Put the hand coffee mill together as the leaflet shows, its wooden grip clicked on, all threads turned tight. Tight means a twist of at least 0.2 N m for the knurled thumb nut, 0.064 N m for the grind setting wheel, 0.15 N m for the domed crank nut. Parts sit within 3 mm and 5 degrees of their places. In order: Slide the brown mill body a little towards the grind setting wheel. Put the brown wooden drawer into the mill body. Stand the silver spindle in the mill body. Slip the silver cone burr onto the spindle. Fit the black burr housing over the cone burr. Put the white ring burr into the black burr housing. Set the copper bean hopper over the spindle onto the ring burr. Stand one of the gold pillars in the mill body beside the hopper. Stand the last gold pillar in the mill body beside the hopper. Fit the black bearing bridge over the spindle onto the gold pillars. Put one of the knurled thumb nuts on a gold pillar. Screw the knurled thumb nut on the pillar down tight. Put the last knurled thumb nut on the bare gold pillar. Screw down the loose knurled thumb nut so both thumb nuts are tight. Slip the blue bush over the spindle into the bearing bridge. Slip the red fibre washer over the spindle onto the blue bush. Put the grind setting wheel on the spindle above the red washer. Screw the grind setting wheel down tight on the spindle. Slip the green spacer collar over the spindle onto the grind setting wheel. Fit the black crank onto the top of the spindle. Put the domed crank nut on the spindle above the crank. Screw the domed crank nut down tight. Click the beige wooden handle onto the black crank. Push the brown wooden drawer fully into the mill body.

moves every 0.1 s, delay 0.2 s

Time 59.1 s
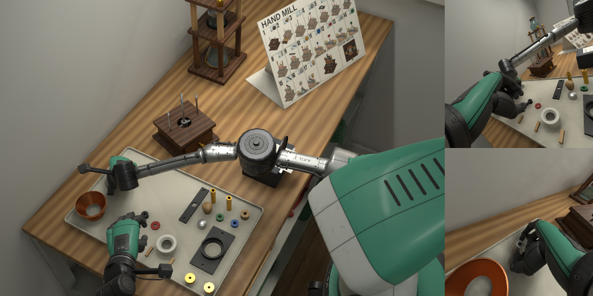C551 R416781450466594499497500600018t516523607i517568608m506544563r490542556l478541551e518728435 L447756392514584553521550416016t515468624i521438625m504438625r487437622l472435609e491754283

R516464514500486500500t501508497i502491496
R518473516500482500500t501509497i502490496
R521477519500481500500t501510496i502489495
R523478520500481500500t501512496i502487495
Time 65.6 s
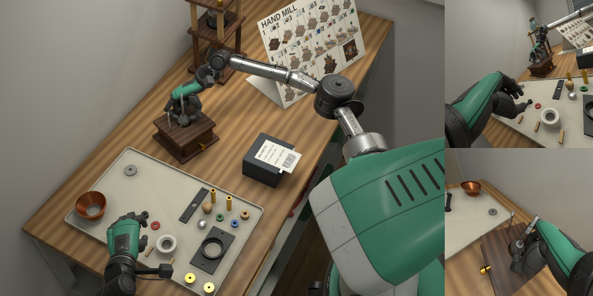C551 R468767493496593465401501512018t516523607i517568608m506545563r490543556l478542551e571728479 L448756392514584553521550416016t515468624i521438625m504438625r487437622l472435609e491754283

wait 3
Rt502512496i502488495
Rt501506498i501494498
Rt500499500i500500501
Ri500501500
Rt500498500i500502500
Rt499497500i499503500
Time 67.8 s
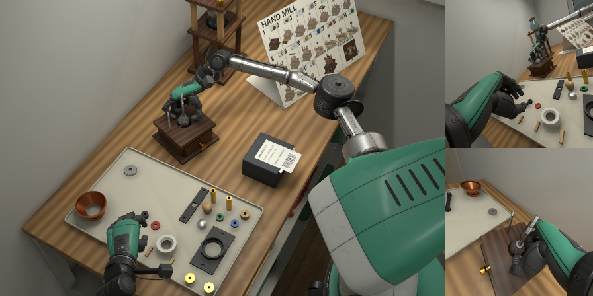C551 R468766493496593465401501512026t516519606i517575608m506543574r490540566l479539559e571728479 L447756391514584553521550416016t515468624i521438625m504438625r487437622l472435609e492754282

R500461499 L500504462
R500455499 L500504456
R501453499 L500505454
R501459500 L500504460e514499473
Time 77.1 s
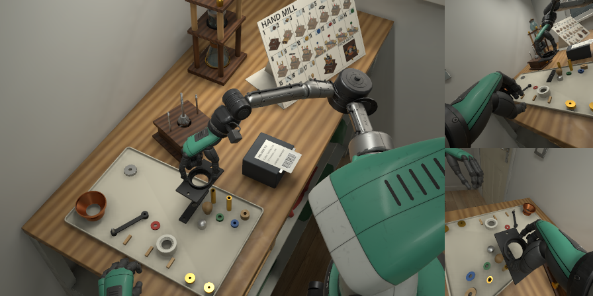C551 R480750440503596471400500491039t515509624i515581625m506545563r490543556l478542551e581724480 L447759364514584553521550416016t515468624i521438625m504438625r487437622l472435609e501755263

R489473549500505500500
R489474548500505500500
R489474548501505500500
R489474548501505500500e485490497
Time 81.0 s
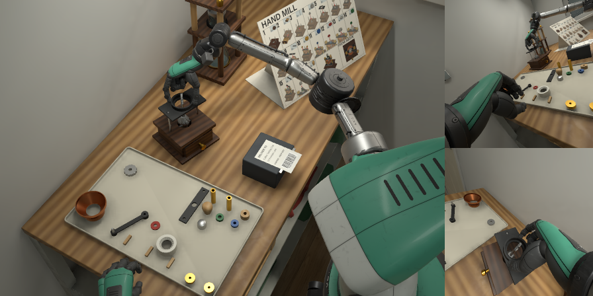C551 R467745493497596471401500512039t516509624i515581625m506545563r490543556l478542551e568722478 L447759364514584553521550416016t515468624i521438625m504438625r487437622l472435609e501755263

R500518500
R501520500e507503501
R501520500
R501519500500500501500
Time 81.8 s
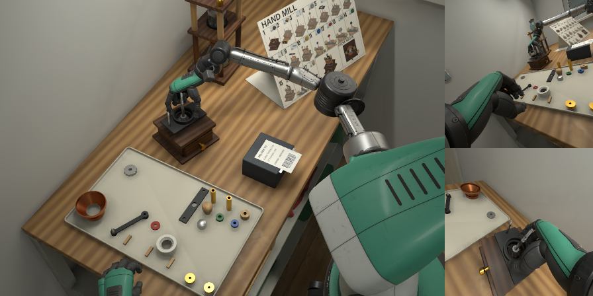C551 R467761493496596471401500512039t516509624i515581625m506545563r490543556l478542551e571726479 L447759364514584553521550416016t515468624i521438625m504438625r487437622l472435609e501755263

hold
Rt501523497
hold
hold
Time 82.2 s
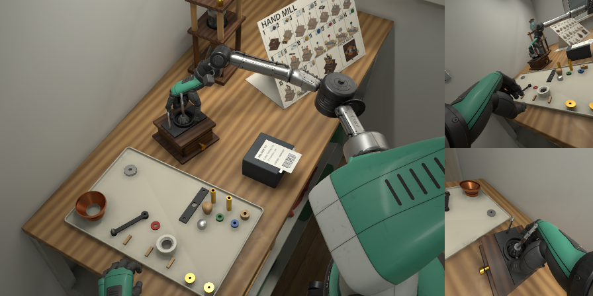C551 R468763493496596471401500512039t516509624i515581625m506545563r490543556l478542551e572727479 L447759364514584553521550416016t515468624i521438625m504438625r487437622l472435609e501755263

R500499500
R500500500
R500502500
R501502500
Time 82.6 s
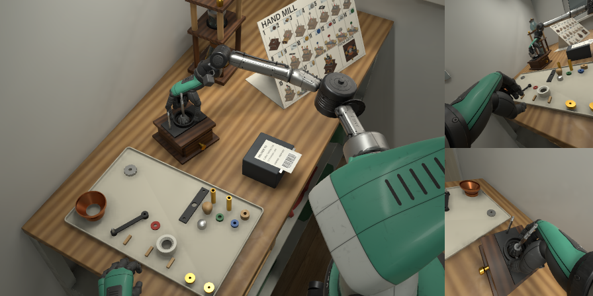C551 R467763493496596471401500512039t515509624i515581625m506545563r490543556l478542551e572727479 L447759364514584553521550416016t515468624i521438625m504438625r487437622l472435609e501755263

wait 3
R500501500t501517499i502483498
Rt500506500i500494500
Rt500499500i500501500
Rt500499500i500501500
Rt500498500i500502500
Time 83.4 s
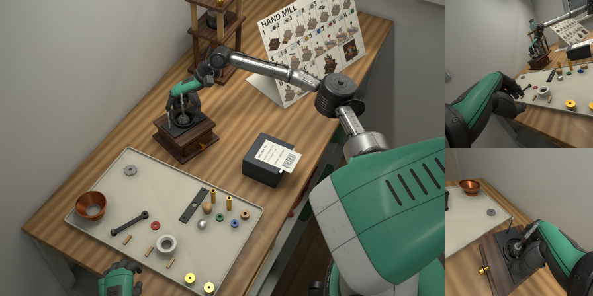C551 R467764493496596471401500512042t515507624i515583625m506545563r490543556l478542551e571727479 L447759364514584553521550416016t515468624i521438625m504438625r487437622l472435609e501755263

Rt500498500i500502500
Rt500495500i500506500m500500502r500499501l500499501
Rt499495500m500499506r500499502l500500503
Rt499495500r500498506l501498505
Rt499496500m500500506r500499504l500499503
Rm500500506r500498504l501498504
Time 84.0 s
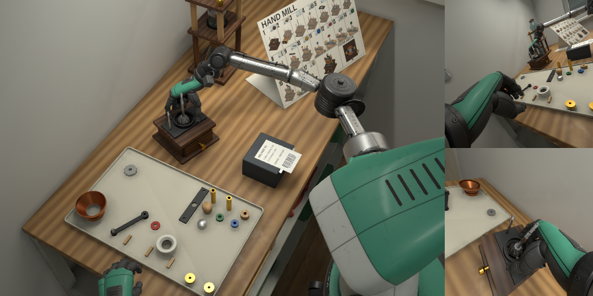C551 R467764493496596471401500512049t516503625i515589625m506544568r490541559l478541554e571727479 L447759364514584553521550416016t515468624i521438625m504438625r487437622l472435609e501755263

Rt499500500r500498503
Rr500500505l501499504
Rt500505500i500495500l500500502
Rt501513500i501486500m500500498r500501500l500501499
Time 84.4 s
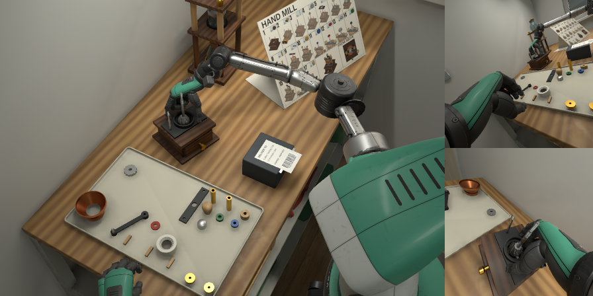C551 R468764493496596471401500512051t515501624i515590625m506544574r490539564l479539558e572727479 L447759364514584553521550416016t515468624i521438625m504438625r487437622l472435609e501755263

Rt501521500i501479499m500500497r500500497l501500497
Rt500516500i501485499m500500497r500500497l501501497
Rt498512500i501490500l501500499
Rt498503500i501499500m500500501r500500501l500500501
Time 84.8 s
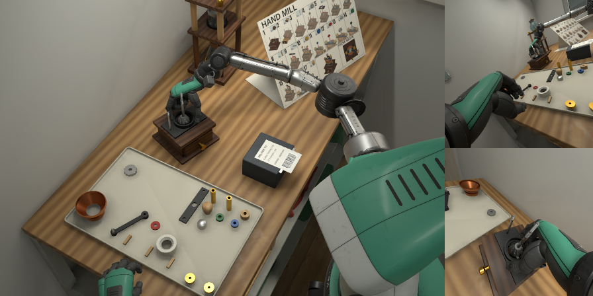C551 R467764493496596471401499512039t518508625i515581626m506544571r490540563l479539557e572727479 L447759364514584553521550416016t515468624i521438625m504438625r487437622l472435609e501755263

Rt497496500i500508500m500500503r500500502
Rt497493500i500511500m500500504l500500502
Rt497492499i500510499r500500502l500500502
Rt497493499
Rt499497499i500501500
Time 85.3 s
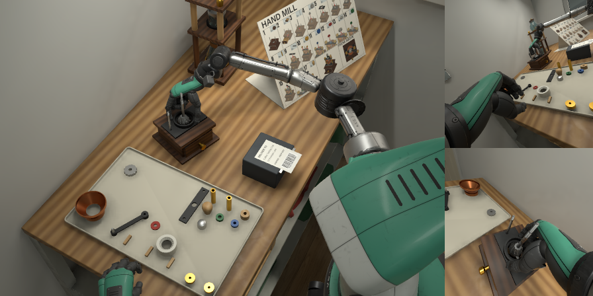C551 R467764493496596471401500512048t516504625i515590626m506544574r490540565l479539558e571727479 L447759364514584553521550416016t515468624i521438625m504438625r487437622l472435609e501755263

Rt500499500
Rt500501500
hold
hold
hold
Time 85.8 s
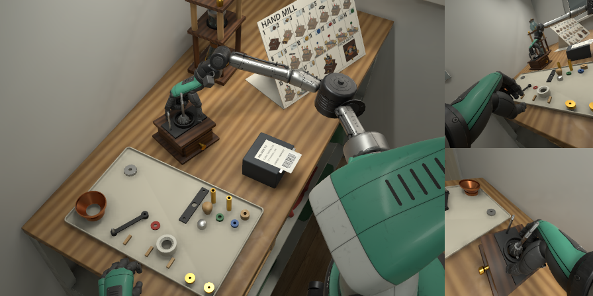C551 R467764493496596471401500512053t515500624i515593626m506544575r490540566l479539559e572727479 L447759364514584553521550416016t515468624i521438625m504438625r487437622l472435609e501755263

hold
R500500500
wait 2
R500489500
R500477500
R500460500
R501450499
R500444495e488481497
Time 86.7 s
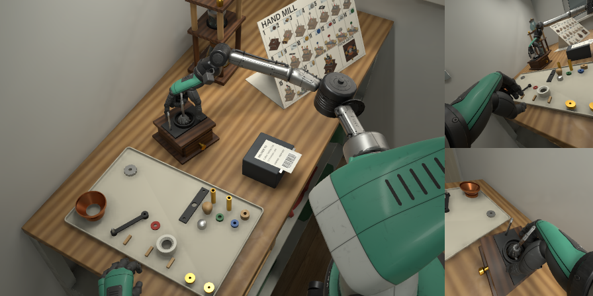C551 R467758493496596471401500512053t515500624i515593626m506544575r490540566l479539559e570725479 L447759364514584553521550416016t515468624i521438625m504438625r487437622l472435609e501755263

R500448489t501503500i500498500e491482496
R499469473500501499500e500489499
R497492456500502499500t500511501i500491501m500500498r500500499l500500499
R497511447500503500500t500501500i499500500m500500499r500500501l501500500
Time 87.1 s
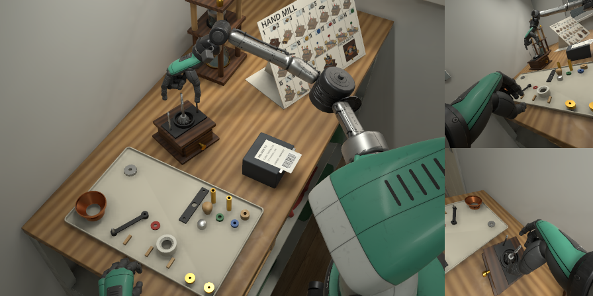C551 R467737490496596471401499512051t515502624i515592626m506544575r490540566l479539559e568719478 L447759364514584553521550416016t515468624i521438625m504438625r487437622l472435609e501755263

R497516446500503500500t500509500i500493500m500500499r500500499l500500499
R497519446500502500500t500497499i500502499m500500501r500500501l500500501
R496519446500502500500t500504500i500496500m499500500r500500499l500499500
R496519446500503500500t500495500i500504500m500500501r500500501l500500501
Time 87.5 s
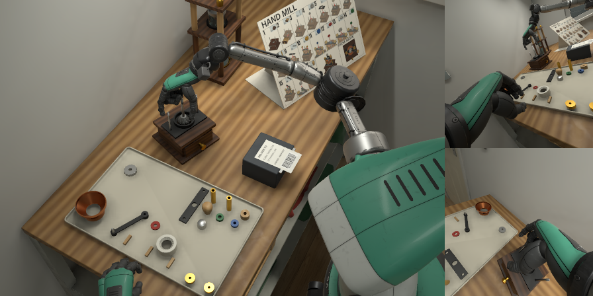C551 R465742466496596472401500516040t515509624i515586626m506544574r490540565l479539559e572721479 L447759364514584553521550416016t515468624i521438625m504438625r487437622l472435609e501755263

R497519446499503500500e496498499
R497519446499502500500e492499498
R497518446500502500500e485499496
R497520446500503500500e482500495
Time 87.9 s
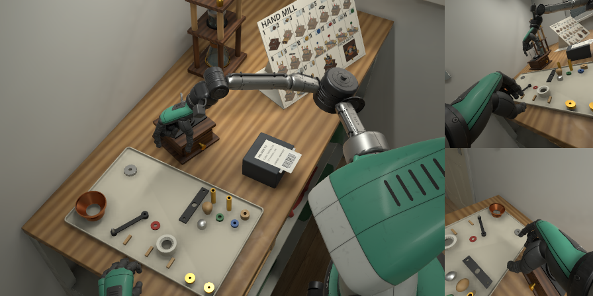C551 R464749447495596472402500520046t515505625i515589626m506544574r490540566l478539560e569721478 L447759364514584553521550416016t515468624i521438625m504438625r487437622l472435609e501755263

R496519446
R496519446499502500500
R497519446499503500500
R497519447500503500500
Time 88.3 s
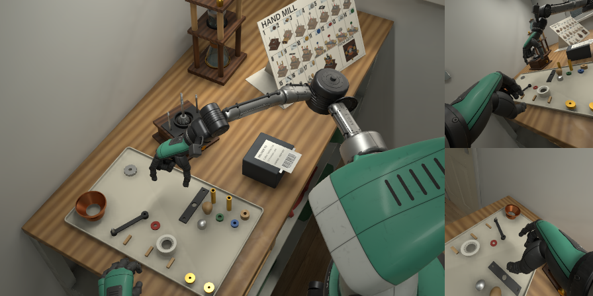C551 R462758422494596472403500523047t515505624i515589626m506544574r490540566l478539560e560722475 L447759364514584553521550416016t515468624i521438625m504438625r487437622l472435609e501755263

R497518450500503500500e469499484
R498517460
R499516471
R500514484
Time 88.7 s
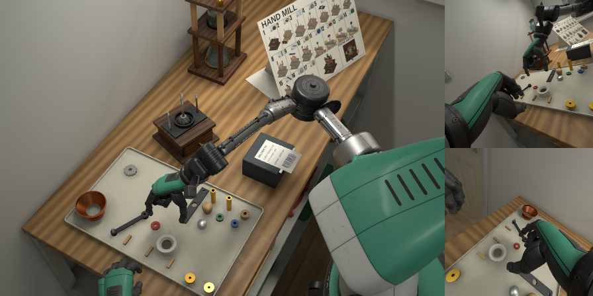C551 R460765404493596472404501527047t515505624i515589626m506544574r490540566l478539560e548722470 L447759364514584553521550416016t515468624i521438625m504438625r487437622l472435609e501755263

R500510494
R500504499500501501500
R500501500
R500500500500500500500
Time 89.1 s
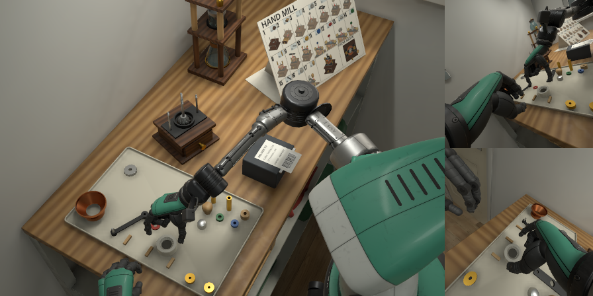C551 R460770398492596472404500527047t515505624i515589626m506544574r490540566l478539560e545724468 L447759364514584553521550416016t515468624i521438625m504438625r487437622l472435609e501755263

hold
hold
R500507501
R500515502
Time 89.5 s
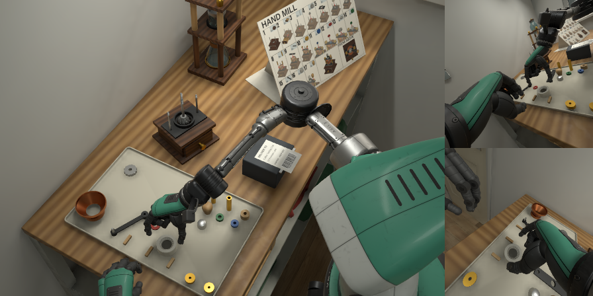C551 R460770398492596472404500527047t515505624i515589626m506544574r490540566l478539560e545724468 L447759364514584553521550416016t515468624i521438625m504438625r487437622l472435609e501755263

R500522502
R500522501
R500517500
R500508500
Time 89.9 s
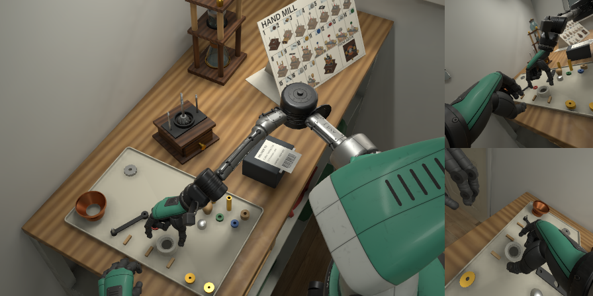C551 R460778399493596472404501528047t515505624i515589626m506544574r490540566l478539560e545727468 L447759364514584553521550416016t515468624i521438625m504438625r487437622l472435609e501755263

hold
R501500500
Rt500502500i500499500
Rt500505500i500497500
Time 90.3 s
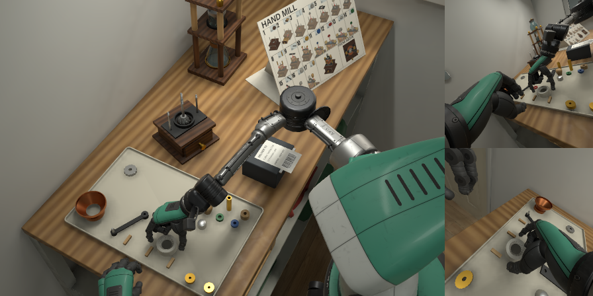C551 R460780399492596472404500527047t515505624i515589626m506544574r490540566l478539560e545728468 L447759364514584553521550416016t515468624i521438625m504438625r487437622l472435609e501755263

hold
Rt500504500i500497500
Rt500504500i500497500
hold
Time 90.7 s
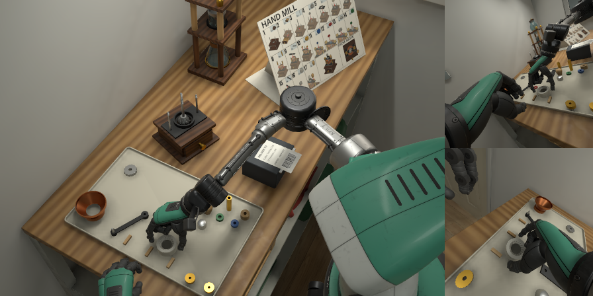C551 R460780399492596472404500527041t515509624i515586626m506544574r490540566l478539560e545728468 L447759364514584553521550416016t515468624i521438625m504438625r487437622l472435609e501755263

Rt500503500i500497500
Rt500503500i500496500
Rt500503500
Rt500503500i500496500
Rt500503500i500495500
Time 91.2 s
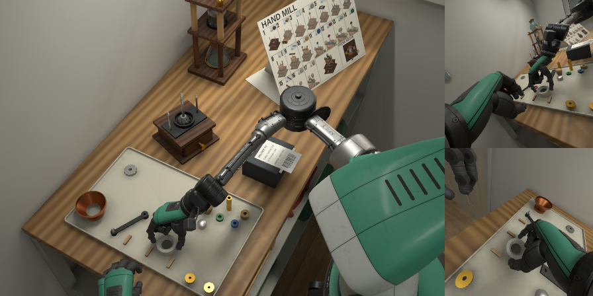C551 R460780399492596472404500528033t515514625i515580626m506544574r490540566l478539560e545728468 L447759364514584553521550416016t515468624i521438625m504438625r487437622l472435609e501755263

Rt500499500
Rt500504499i500495499
Rt501513498i501488498m500500497r500500497l501500498
Rt501522496i502481496l501500497
Rt501522496i502480496m500500497r500500497
Rt501523496i502478496m500500497r500500497l501500497
Rt502523496m500500497r500500497
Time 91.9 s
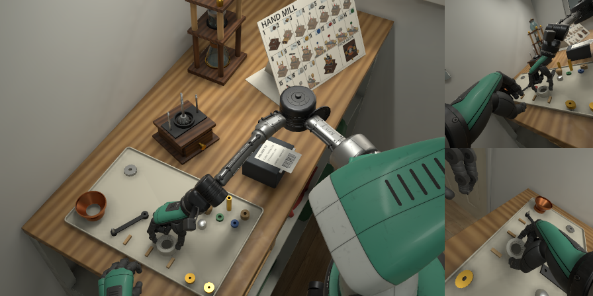C551 R460780399492596472404500528030t515516624i515577625m506544572r490540564l479539558e545728468 L447759364514584553521550416016t515468624i521438625m504438625r487437622l472435609e501755263

Rm500500497r500500497l500500498
Rm500500497r500500497l500500498
hold
R500498500m500500497r500501497l500501498
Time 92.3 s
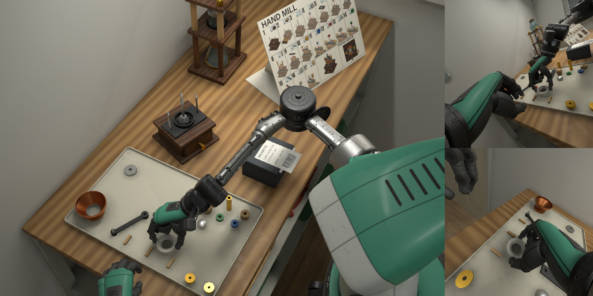C551 R460780399492596472404500527029t515516624i514578625m506544568r491540560l479539555e545728468 L447759364514584553521550416016t515468624i521438625m504438625r487437622l472435609e501755263

R500488501e501492501
R500477504m500500497l500501498e503488502
R502467516m500501498r499501499e511487507
R503462530e522488513
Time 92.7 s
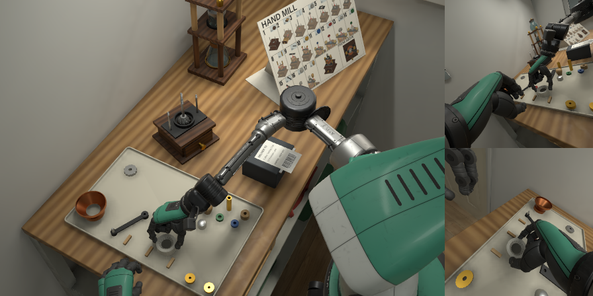C551 R460777399492596472404500528029t515516624i514578625m507544565r491541557l479540553e546726468 L447759364514584553521550416016t515468624i521438625m504438625r487437622l472435609e501755263

R503464543e528489515
R503468550500499500500r500502499l500501499
R504474553
R504473553500499500500
